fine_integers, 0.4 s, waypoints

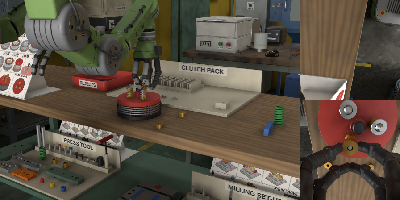R 542 -124 1005, 0 -1 -100, 100 4 0, 18, tips 17 -16 146, 18 18 146, -18 4 142, -18 -5 142. L 468 219 1037, 0 -1 -100, -100 -9 0, 126, tips 18 91 135, 18 -91 136, -18 -90 136, -18 91 136. Base. Camera -449 -799 1302, 80 54 -28, 55 -83 -2
54235,-12369,100546,21728,22646,-112,1765,1719,-1611,14565,1842,1754,14563,-1842,397,14181,-1842,-481,14161,46841,21911,103672,23168,-21151,42,12610,1836,9066,13537,1842,-9114,13557,-1842,-9018,13584,-1842,9065,13556,0,0,0

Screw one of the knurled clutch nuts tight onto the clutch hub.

53827,-12307,100662,24537,19555,-18,266,1829,2339,11855,1842,-3502,10302,-1842,-3691,10472,-1842,3596,10664,46847,21912,103661,23171,-21154,30,12577,1841,9060,13541,1842,-9058,13511,-1842,-9047,13567,-1842,9034,13533,5,14,3
